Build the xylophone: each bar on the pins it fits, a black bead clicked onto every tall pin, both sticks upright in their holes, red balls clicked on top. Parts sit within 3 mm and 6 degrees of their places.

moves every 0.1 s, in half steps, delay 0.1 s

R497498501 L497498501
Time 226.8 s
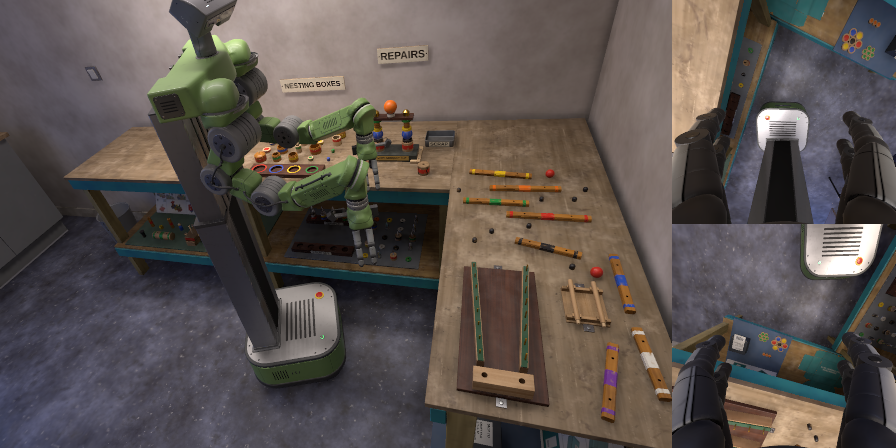C539 R488702474500600500490500599126t518426647i518574647m482574647r482426647e422667501 L497702565500600500509500400126t518574647i518426647m482426647r482574647e428660593

B501500497
B505499489
L499500502 B511498477
B516496465
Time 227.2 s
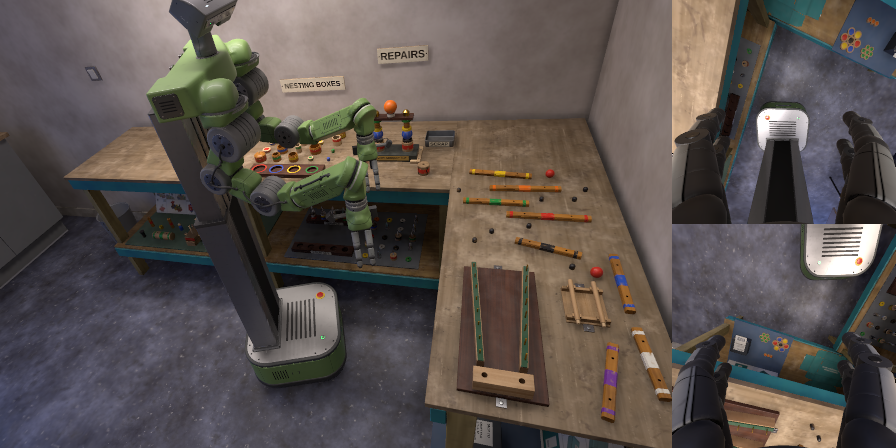C539 R487702472500600500492500600126t518426647i518574647m482574647r482426647e422667501 L498702562500600500507500400126t518574647i518426647m482426647r482574647e430660592

B521495455
B525494446
B528493438
B531492431
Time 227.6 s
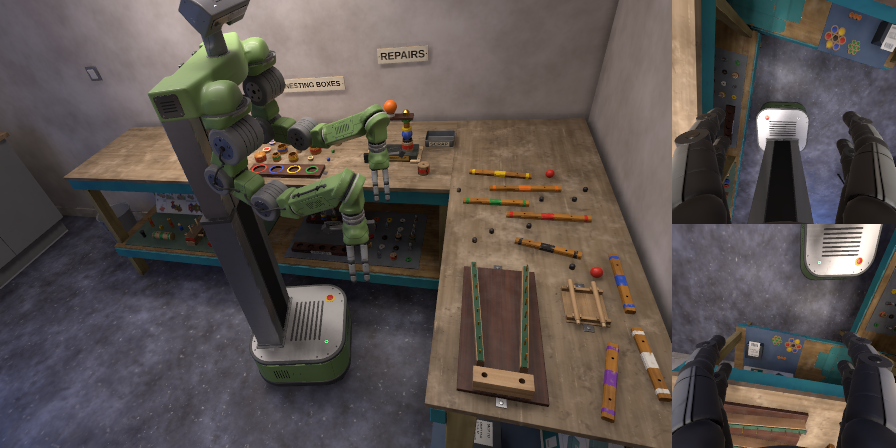C539 R484702456500600500506500600126t518426647i518574647m482574647r482426647e423667495 L508702544500600500492500400126t518574647i518426647m482426647r482574647e443660585

B533491426
B535491422
B536490421
B536490421
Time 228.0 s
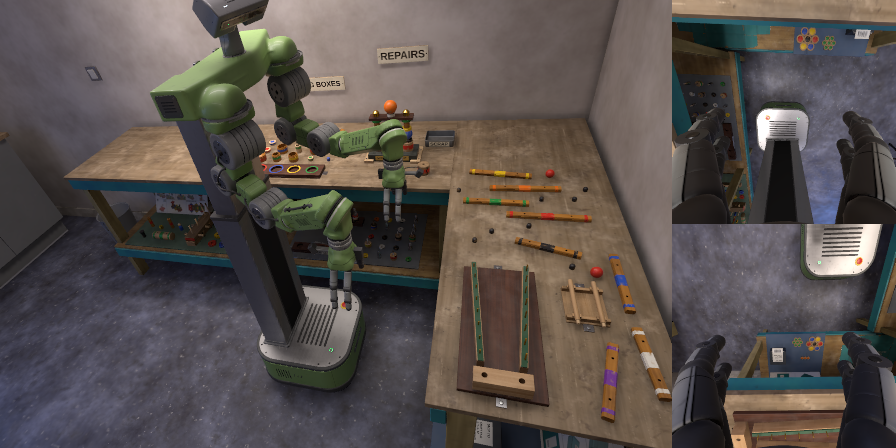C539 R474702433500600500528500596126t518426647i518574647m482574647r482426647e424667485 L518702514500600500470500405126t518574647i518426647m482426647r482574647e462660568

B535491423
B533491426
B531492432
B528493439
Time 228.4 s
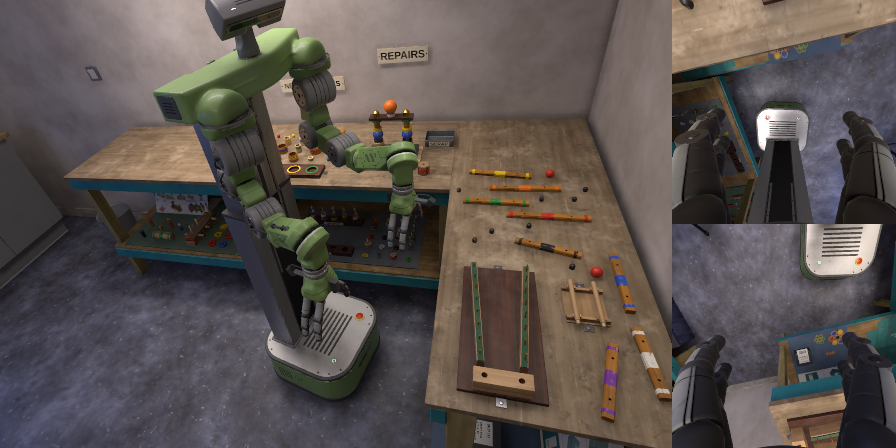C539 R460702412500600500549500587126t518426647i518574647m482574647r482426647e422667474 L520702481500600500450500414126t518574647i518426647m482426647r482574647e479660546

R498498504 B524494446
B520495455
B515497466
B510498478
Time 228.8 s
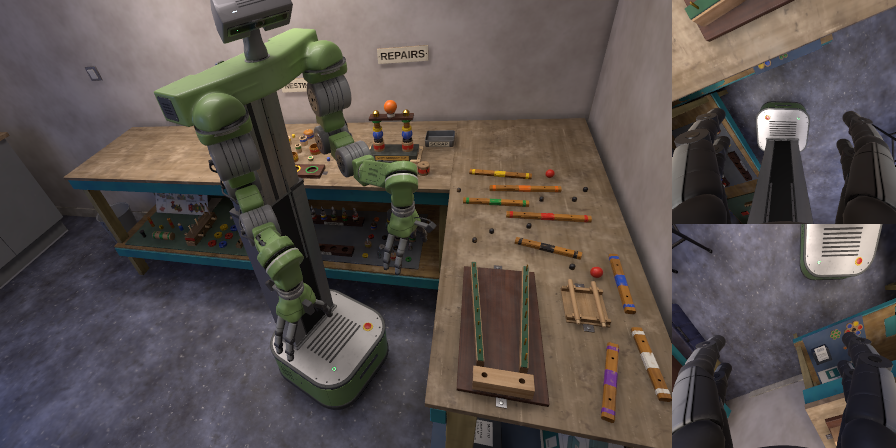C539 R447702400500600500562500579126t518426647i518574647m482574647r482426647e419667467 L517702459500600500437500422126t518574647i518426647m482426647r482574647e487660529

B505499489
B503501494
B504504488
B509507476
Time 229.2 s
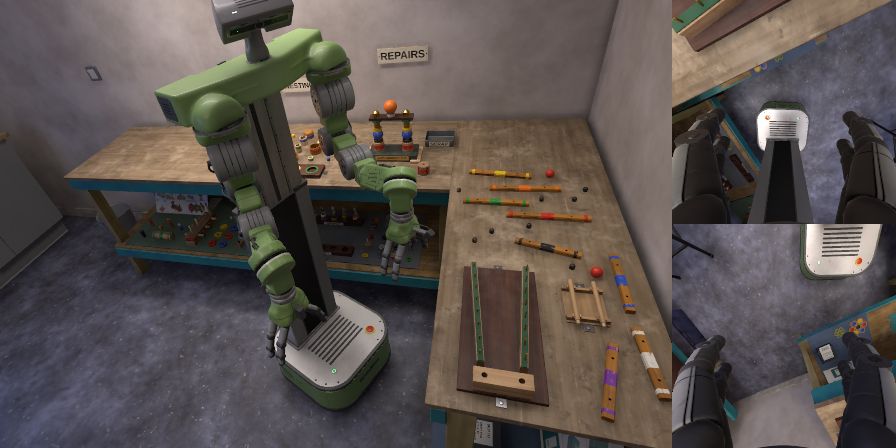C539 R444702398500600500565500576126t518426647i518574647m482574647r482426647e418667465 L516702455500600500434500425126t518574647i518426647m482426647r482574647e489660524

B515509464
B519512454
B523515446
B526517437
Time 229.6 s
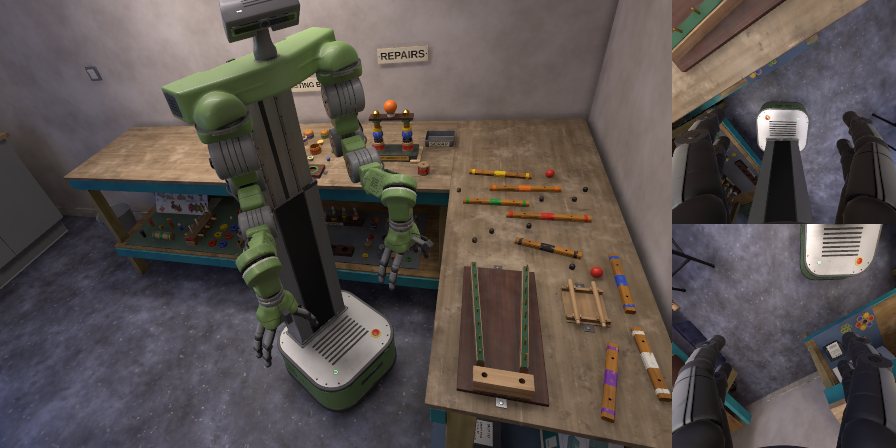C539 R436702396500600500573500568126t518426647i518574647m482574647r482426647e418667466 L515702444500600500426500433126t518574647i518426647m482426647r482574647e494660517

B529518430
B531519425
B532519423
B533520421
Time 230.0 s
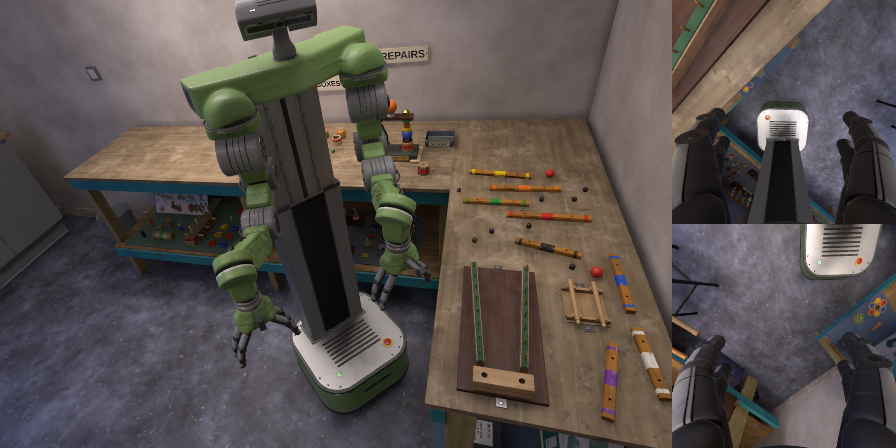C539 R423702395500600500586500551126t518426647i518574647m482574647r482426647e420667466 L510702425500600500414500450126t518574647i518426647m482426647r482574647e505660502

B533520421
B532520423
B530518427
B528517432
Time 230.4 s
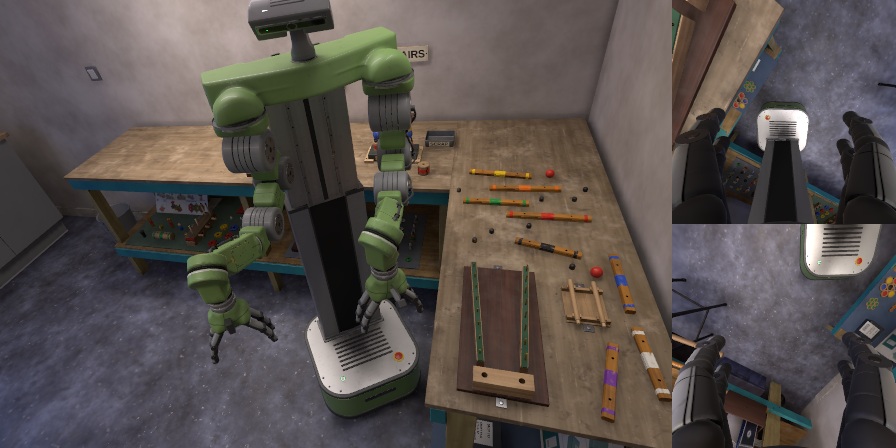C539 R408702397500600500595500530126t518426647i518574647m482574647r482426647e421667467 L499702406500600500404500471126t518574647i518426647m482426647r482574647e512660481

B525516439
B522514447
B518511457
B513508468
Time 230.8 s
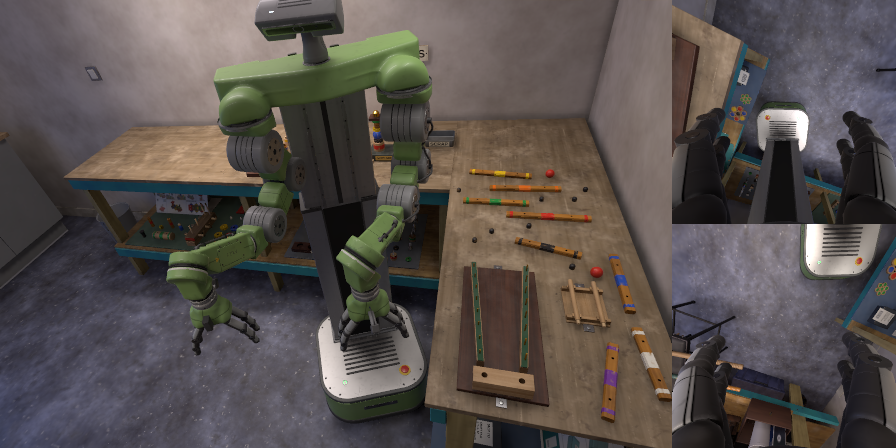C539 R397702400500600500599500513126t518426647i518574647m482574647r482426647e423667468 L489702393500600500401500488126t518574647i518426647m482426647r482574647e515660465

B508506479
B504503490
hold
hold
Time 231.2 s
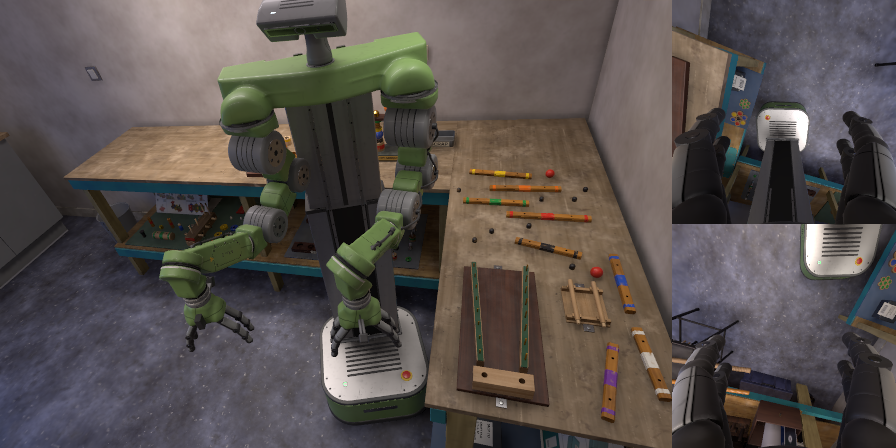C539 R394702402500600500600500508126t518426647i518574647m482574647r482426647e423667468 L485702390500600500400500494126t518574647i518426647m482426647r482574647e515660458

hold
hold
hold
R502502501 L502502501
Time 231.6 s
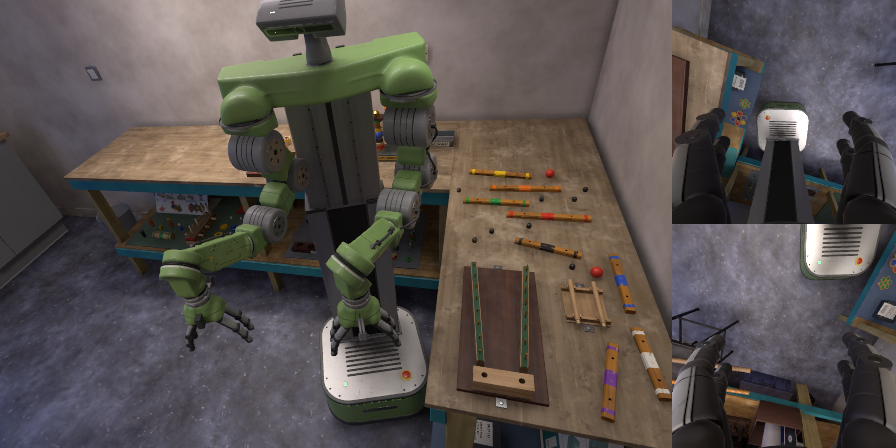C539 R394702402500600500600500508126t518426647i518574647m482574647r482426647e423667467 L485702390500600500400500494126t518574647i518426647m482426647r482574647e515660458

R501510503e500512500 L501512503e500512500
R501526503e500528500 L501526503e500528500
R503542504e500542500 L501542503e500542500
R504552502e500552500 L501552503e500550500
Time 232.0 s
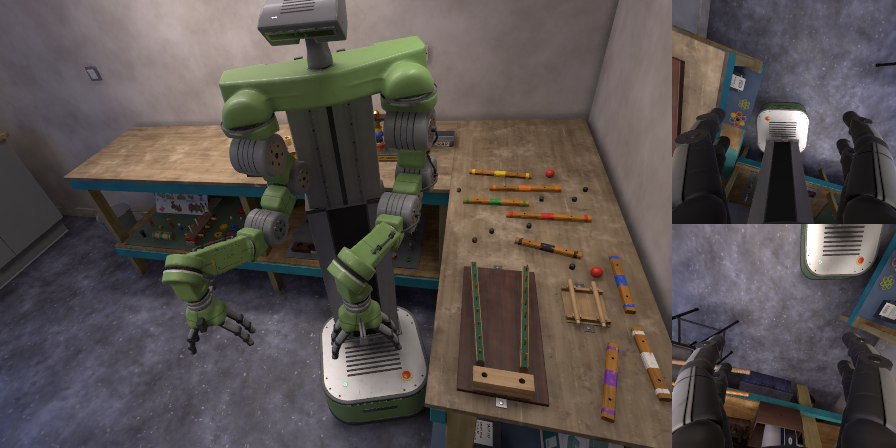C539 R394707402500600500600500508126t518426647i518574647m482574647r482426647e423670467 L485707390500600500400500494126t518574647i518426647m482426647r482574647e515663458

R502548501e500550500 L501550503e500550500
R501546503e498548499 L502546501e500546500
R501542503e500546500 L502542501e500544500
R501542503e500544500 L503542504e500544500
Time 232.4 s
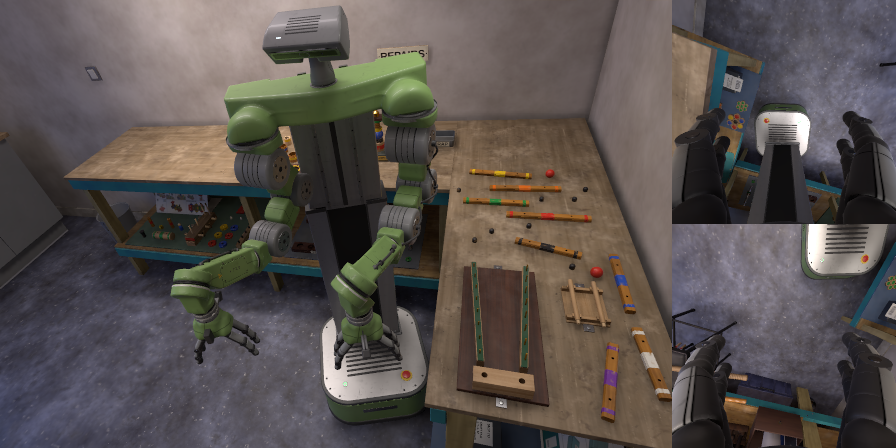C539 R394718402500600501600500508126t518426647i518574647m482574647r482426647e423681467 L485718390500600500400500494126t518574647i518426647m482426647r482574647e515674458

R501536503e499538497 L503538504e500542500
R501526503e499532497 L501526503e499534497
R502512501e499516497 L502510501e498518495
Le499504497
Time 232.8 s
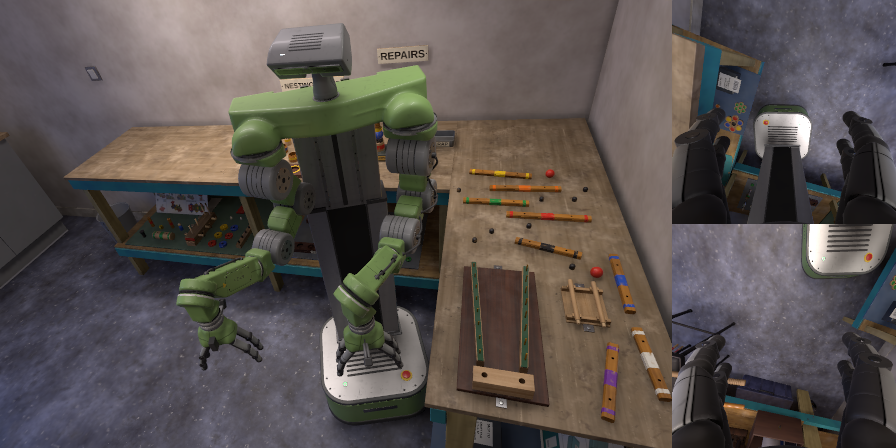C539 R394725402500600500600500508126t518426647i518574647m482574647r482426647e423689467 L485725390500600500400500494126t518574647i518426647m482426647r482574647e515683458

Re499500497 Le499500497
L501502503
hold
B500500499
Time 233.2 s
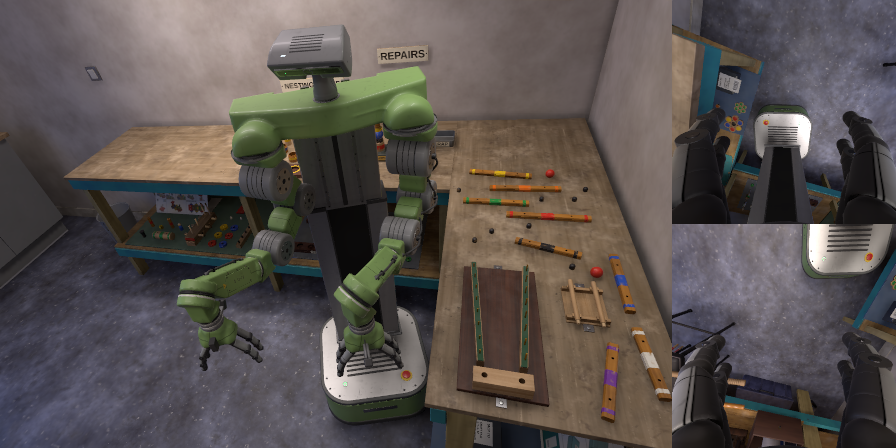C539 R394725402500600500600500508126t518426647i518574647m482574647r482426647e423690467 L485725390500600500400500494126t518574647i518426647m482426647r482574647e515683458

B501503492
B503507483
B504509480
B503506488
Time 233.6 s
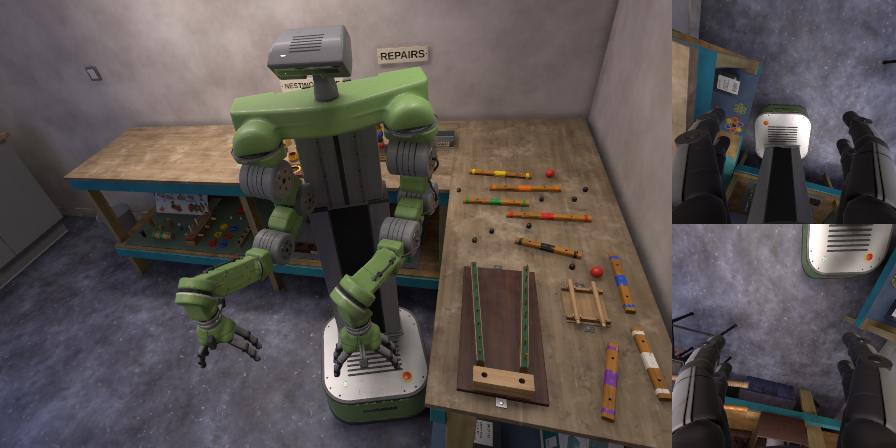C539 R392725404500600500600500504126t518426647i518574647m482574647r482426647e423690468 L482725389500600500400500497126t518574647i518426647m482426647r482574647e515683457

hold
hold
hold
hold
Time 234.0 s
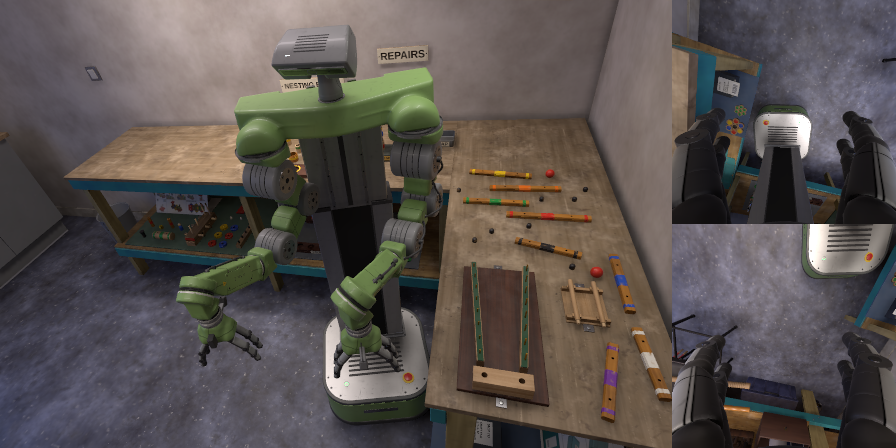C539 R393725404500600500600500503126t518426647i518574647m482574647r482426647e424690469 L483725389500600500400500498126t518574647i518426647m482426647r482574647e515683455

hold
hold
L518478496t500497500i500503500m500503500r500497500
L534458491500496500500t500492500i500509500m500509500r500491500e508480493
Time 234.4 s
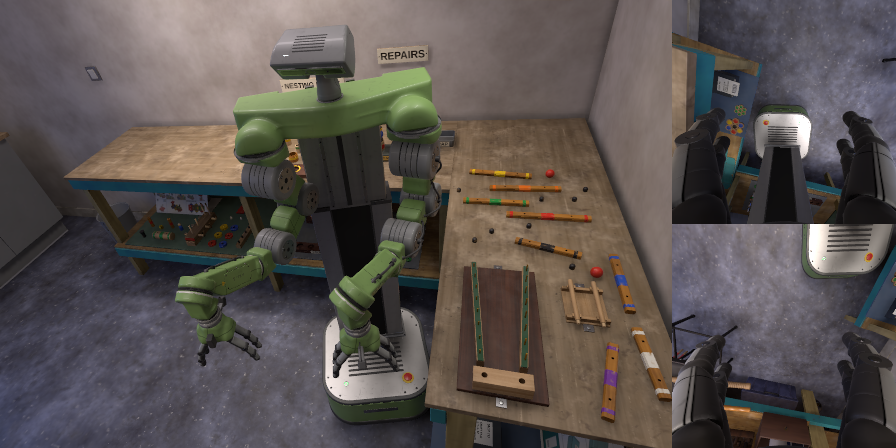C539 R392725405500600500600500503126t518426647i518574647m482574647r482426647e424690469 L483725389500600500400500498126t518574647i518426647m482426647r482574647e515683455

L556460484500472500500t500488500i500512500m500512500r500488500e515486490
L575476479500448500500t500490500i500511500m500511500r500489500
L593488475500438500500t500492500i500511500m500511500r500489500
L605496472500438500500t500494500i500511500m500511500r500489500
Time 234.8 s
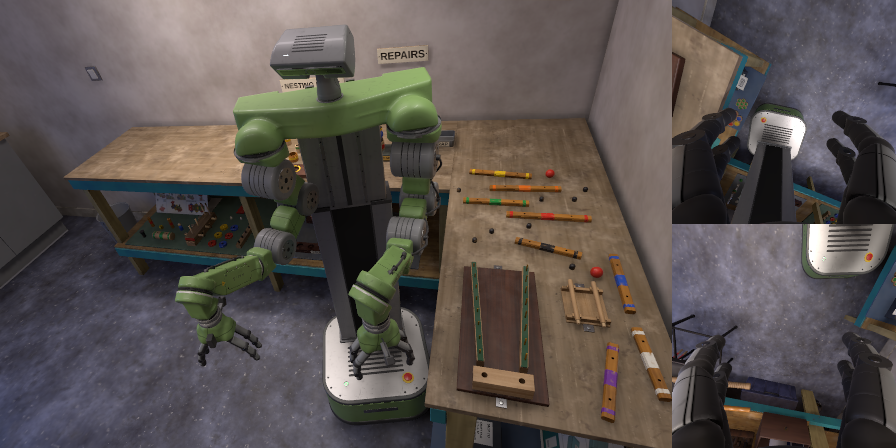C539 R392725405500600500600500503126t518426647i518574647m482574647r482426647e424690469 L496718384500600500404500473105t518561647i518440647m482440647r482560647e519680454

L612498473500442500500t500495500i500511500m500511500r500489500
L612498476501442498500t500494500i500511500m500511500r500489500
L612500480499444497500t500493500i500511500m500511500r500489500
L610500484499444497500t500492500i500511500m500511500r500489500
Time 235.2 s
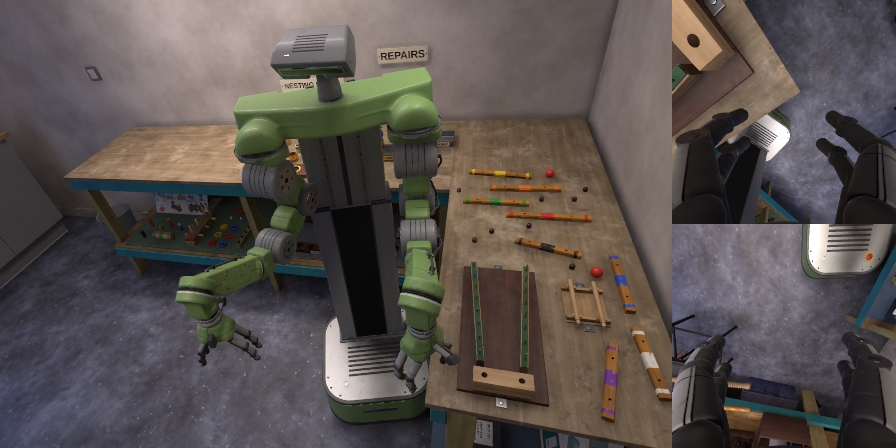C539 R392725405500600500600500503126t518426647i518574647m482574647r482426647e424690469 L519717378500600501425500434084t518553647i518453647m482453647r482547647e526681451

L611498487498446499500t500491500i500512500m500512500r500488500
L612498489500446500500t500491500i500512500m500512500r500488500
L613500492501446498500t500491500i500512500m500512500r500488500e539490482
Re500502500 L612500494499446497500t500491500i500507500m500507500r500490500e540482485
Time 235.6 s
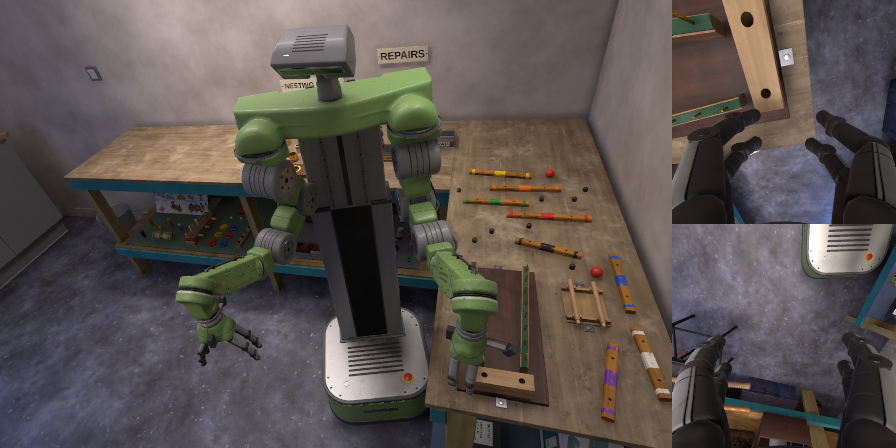C539 R392725405500600500600500503126t518426647i518574647m482574647r482426647e424690469 L543717375499600500457500410059t518542647i518467647m482467647r482533647e534681447

Re499504497 L613498497499448497500t500488500i500506500m500506500r500494500e542484486
L611498500499448497500t500488500i500504500m500504500r500496500
L612498503498448499500t500496499i500507498m500507498r500493498
L613500506498448499500t500487496i500522493m500522493r500478493
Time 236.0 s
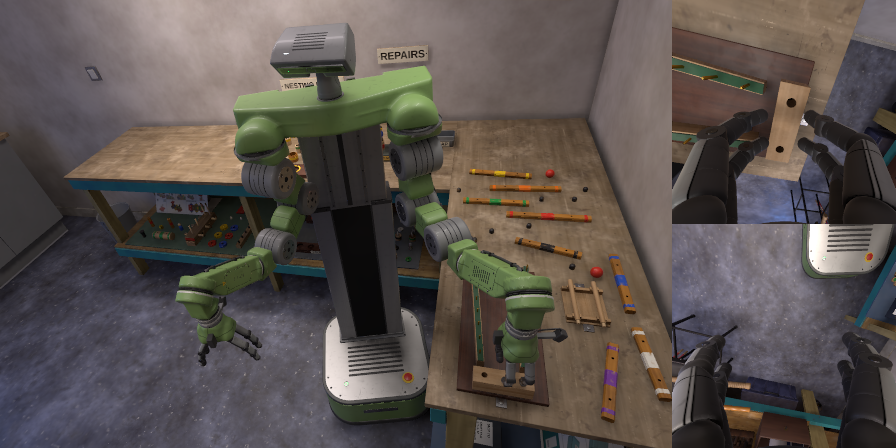C539 R392725405500600500600500503126t518426647i518574647m482574647r482426647e424690469 L568717374500600500496500400037t518528647i518475647m482475647r482525647e543678444

L611498509501448498500t500498500i500501500m500501500r500499500
L612498512501450498500t500490498i500510497m500510497r500491497
L611498514499450497500t500502502i500489503m500489503r500512503
L610498518499450497500t500502501r500509502
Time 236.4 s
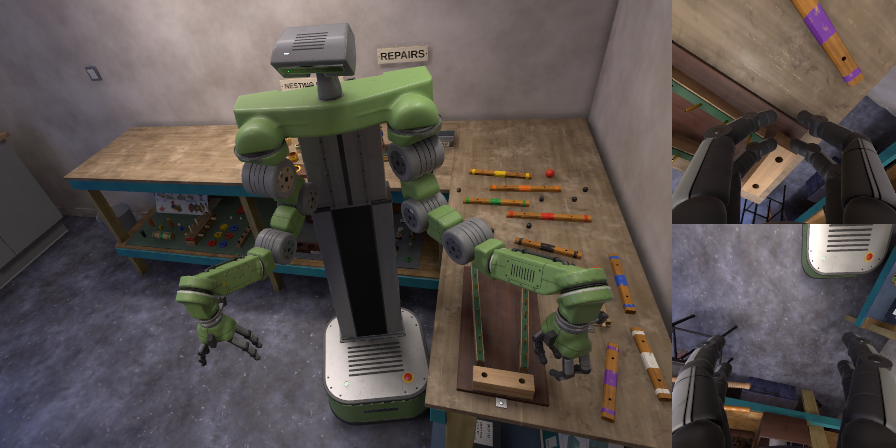C539 R392725405500600500600500503126t518426647i518574647m482574647r482426647e424690469 L592718376499600501534501406018t518520645i518486644m482486644r482514644e555678440

L609498522498448499500
L609498524498448499500i500496501m500496501
L608498526499450497500
L607498530499450497500
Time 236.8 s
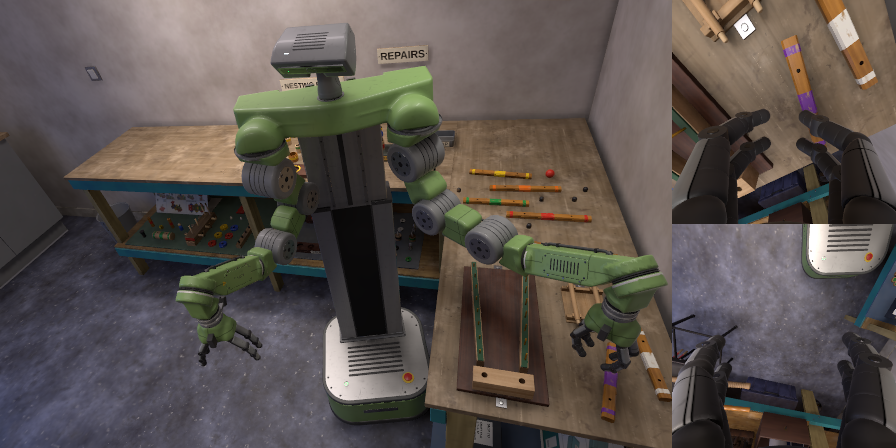C539 R393725405500600500600500503126t518426647i518574647m482574647r482426647e424690469 L616718380499600500567501426032t518524646i518476647m482476647r482523646e568676437

L605498533499450497500
L603500537499448497500
L598508536499442497500
L590518535499442497500
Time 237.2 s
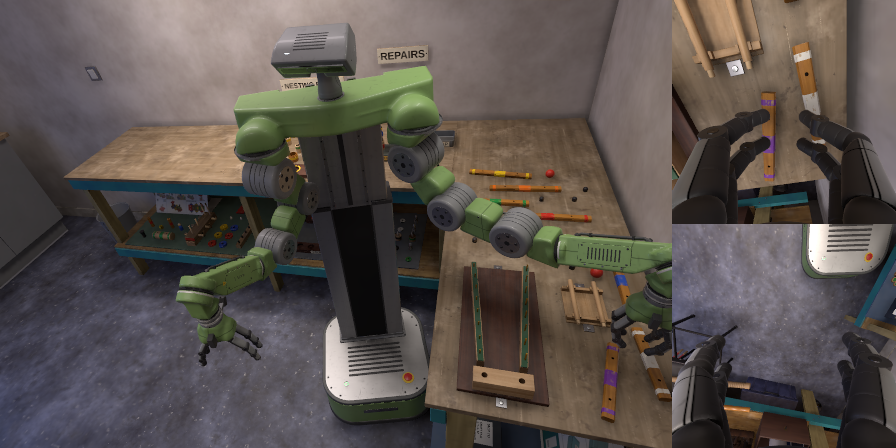C539 R393725405500600500600500503126t518426647i518574647m482574647r482426647e424690469 L639718387500600500590501457032t518524646i518476647m482476647r482524646e582672437

L569532528498462499500
L548542521
L524536510
L505524503
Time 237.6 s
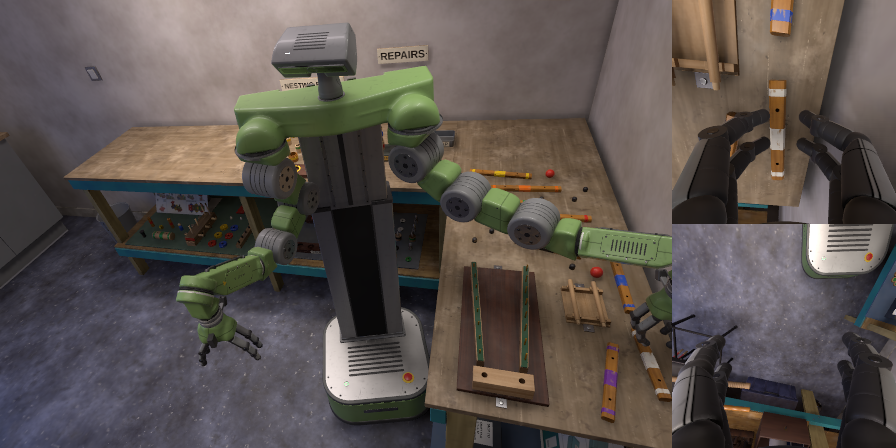C539 R393725405500600500600500503126t518426647i518574647m482574647r482426647e424690469 L653726392499600500598501479032t518524646i518476647m482476647r482524646e592668438

L497512501
hold
hold
hold
hold
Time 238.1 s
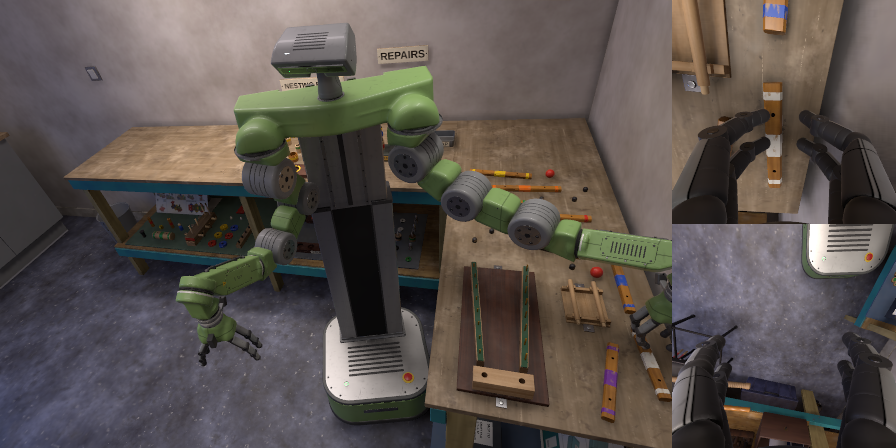C539 R393725405500600500600500503126t518426647i518574647m482574647r482426647e424690469 L654728392500600500598500478032t518524646i518476647m482476647r482524646e592669439

hold
L495496502
L494496503
hold
hold
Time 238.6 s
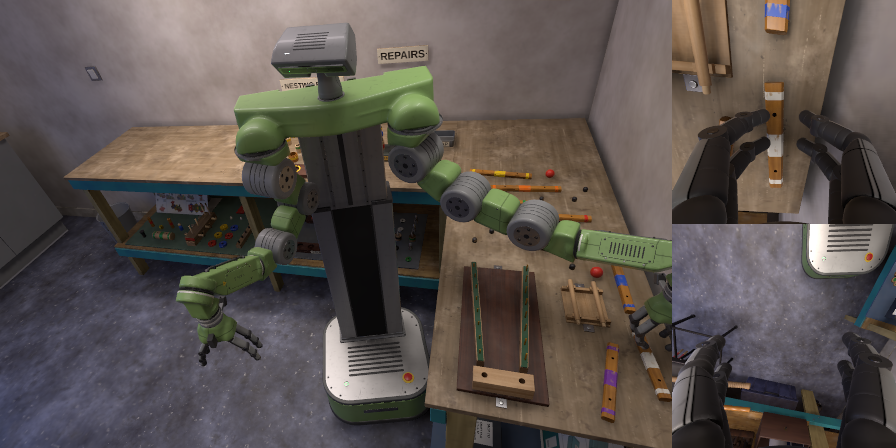C539 R393725405500600500600500503126t518426647i518574647m482574647r482426647e424690469 L653728392500600500598500478032t518524646i518476647m482476647r482524646e592669439

L499496502
L496496500e501508494
L485496490e494514490
L475498482501498498500e489512487
L476496481e489504487
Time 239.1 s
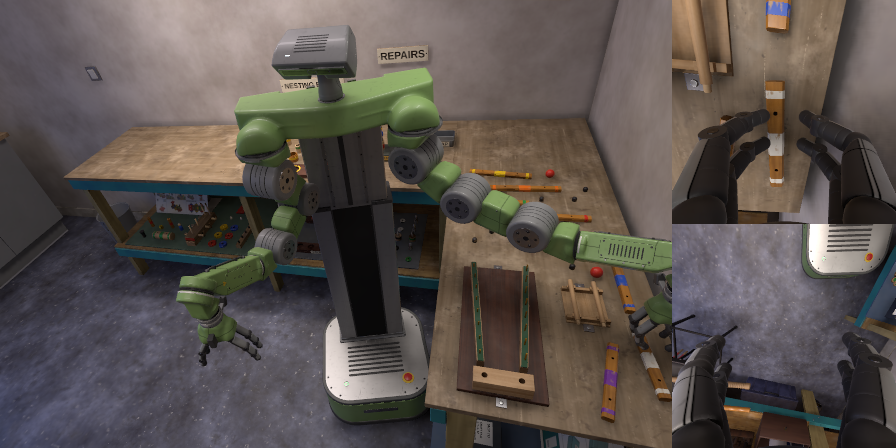C539 R393725405500600500600500503126t518426647i518574647m482574647r482426647e424690469 L652728391500600500598500478032t518524646i518476647m482476647r482524646e591671438

L480498487e492502489
L488498496
hold
hold
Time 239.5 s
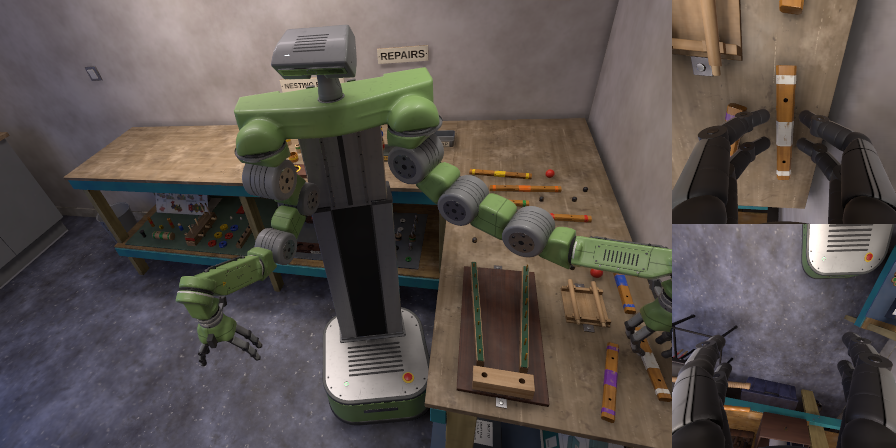C539 R393725404500600500600500503126t518426647i518574647m482574647r482426647e424690469 L649728388501600500598500479032t518524646i518476647m482476647r482524646e589672437

L496514498
L492532494t500497500i500503500m500503500r500498500
L494536494t500495500i500505500m500505500r500495500
L496530498i500505500m500505500
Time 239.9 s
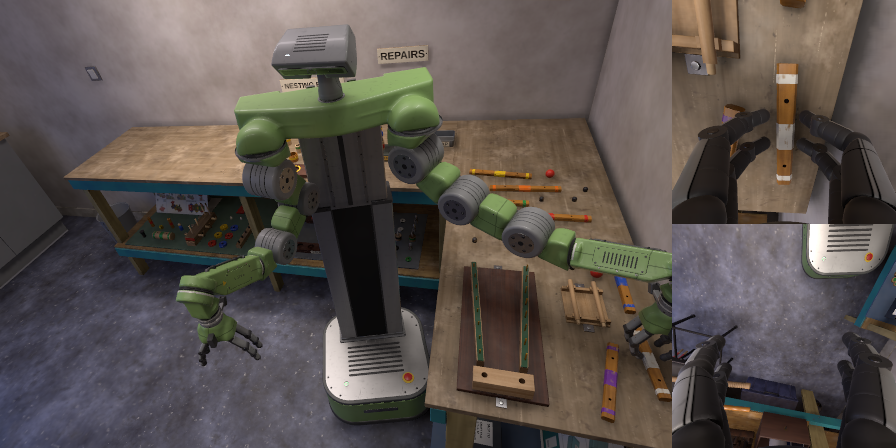C539 R393725405500600500600500503126t518426647i518574647m482574647r482426647e424690469 L648731387500600500598500479031t518523646i518477647m482477647r482523646e589673436

L497516501t500495500i500505500m500505500r500495500
L496504503t500501500i500505500m500505500r500495500
Li500501500m500505500r500501500
L498502504t500494498i500508497m500508497r500492497
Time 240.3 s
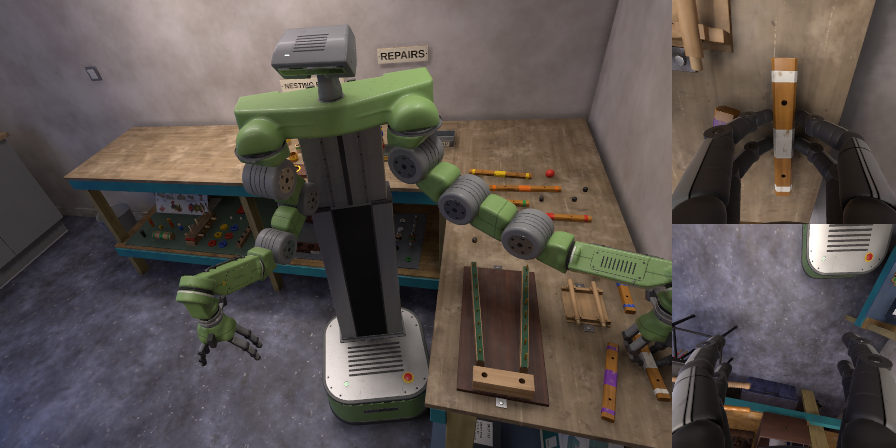C539 R393725405500600500600500503126t518426647i518574647m482574647r482426647e424690469 L648735387500600500598500479022t518519647i518481647m482481647r482519647e589674436

R499498502 Lt500486495i500516493m500516493r500483493
R499490502 L501492503t500482493i500523489m500523489r500476489
R499476502e500474500 L499476502i500522490m500522490r500477490e501474498
R499460502e500458500 L499456502500500500500e501454498
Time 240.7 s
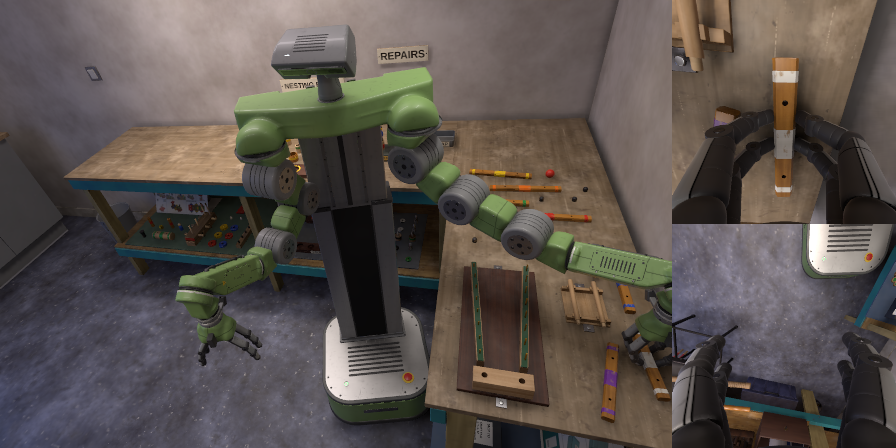C539 R393724405500600500600500503126t518426647i518574647m482574647r482426647e424689469 L648735387500600500598500479019t518518646i518483646m482484646r482518646e589674436

R496448503e499450497 L496444503t500485494e501448498
R496446503e499448497 L495442504r500478491e500452500
R496448503e499448497 L496444503e500452500
R499454502e501454498 L498450504e501452498
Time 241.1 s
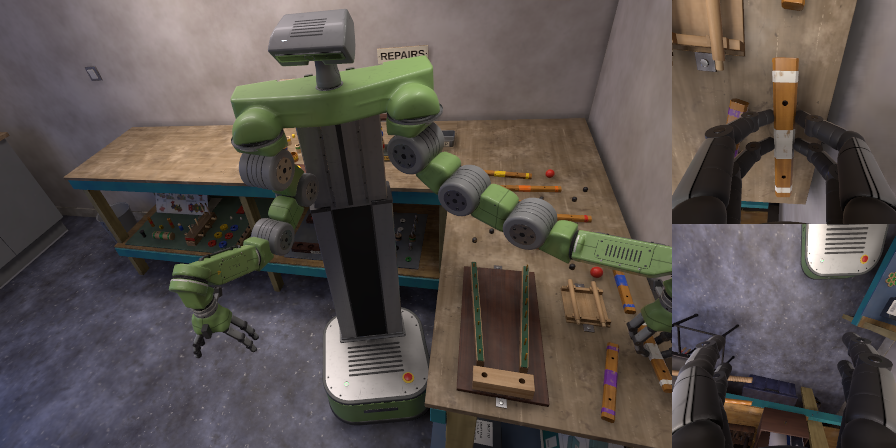C539 R393714405500600500600500503126t518426647i518574647m482574647r482426647e424679469 L648725387500600500598500479018t518517646i518483646m482484646r482518646e589664436

R499456502e499456497 L499454502e501452498
R499460502e499460497 L499458502e501454498
R496474503e500472500 L496472503e500462500
R496490503 L496486503
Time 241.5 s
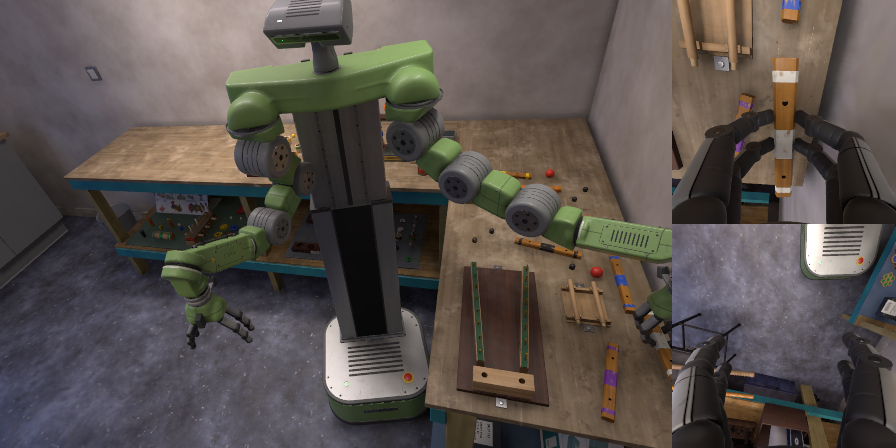C539 R393704405500600500600500503126t518426647i518574647m482574647r482426647e424669469 L648715387500600500598500479018t518517646i518483646m482484646r482518646e589654436

L496496503
hold
hold
R499498502
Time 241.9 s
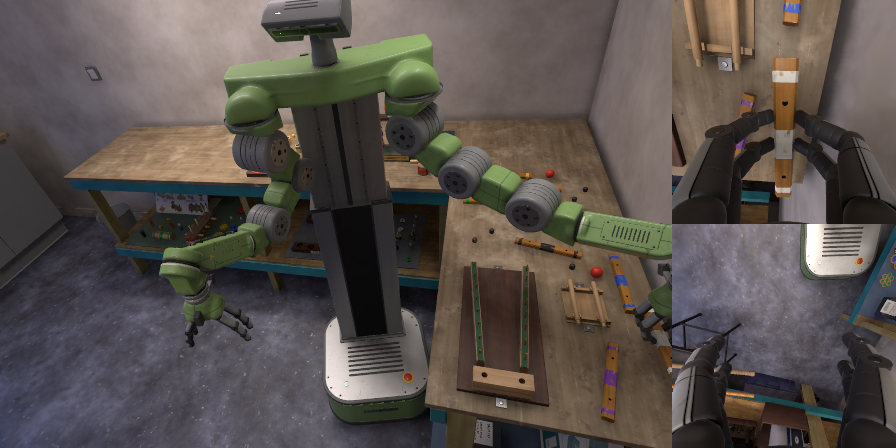C539 R392703405500600500600500503126t518426647i518574647m482574647r482426647e424668469 L648714387500600500598500479018t518517646i518483646m482484646r482518646e589652436

L492496502500496500500
L473496504500488500500
L452498504500478500500
L434498505500470500500
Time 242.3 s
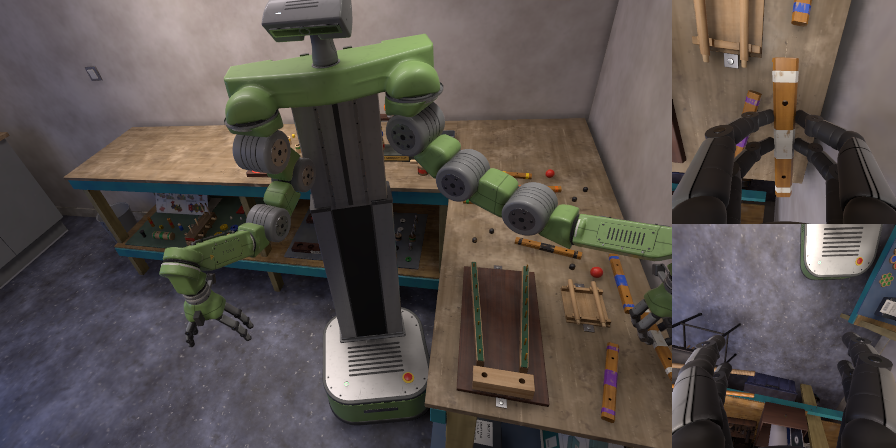C539 R393703405500600500600500503126t518426647i518574647m482574647r482426647e424668469 L645714387500600500599500485018t518517646i518483646m482484646r482518646e587655437

L425498505500464500500
L420498505500462500500
L418498504499462502500
L418498504499462502500
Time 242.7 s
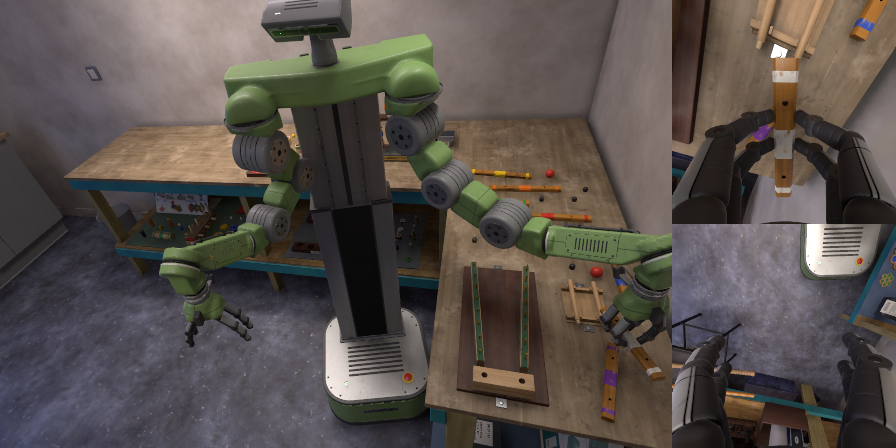C539 R392703405500600500600500503126t518426647i518574647m482574647r482426647e424668469 L629714388501600500599499511018t518517646i518483646m482484646r482518646e576667440

L420498505502460501500
L420500505502460501500
L418500504501462503500
L418500504501462503500
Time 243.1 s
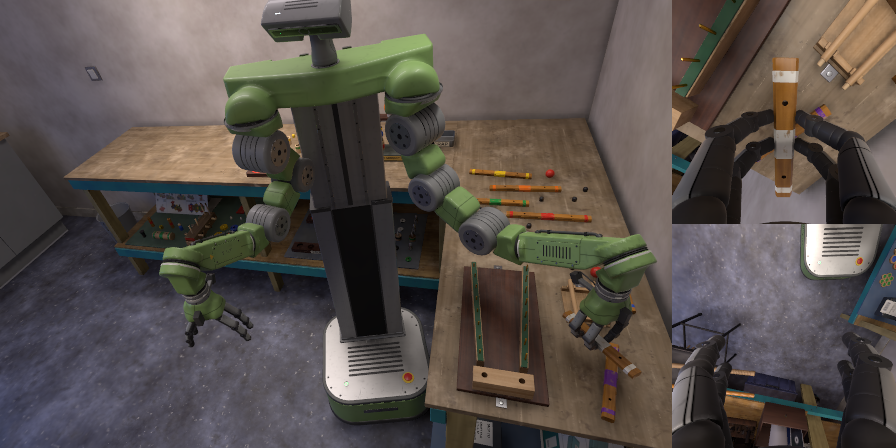C539 R393703405500600500600500503126t518426647i518574647m482574647r482426647e424668469 L612714388501600500592499539018t518517646i518483646m482484646r482518646e566675444

L421498503502462501500
L421498503502462501500
L420500505499460502500
L420500505499460502500
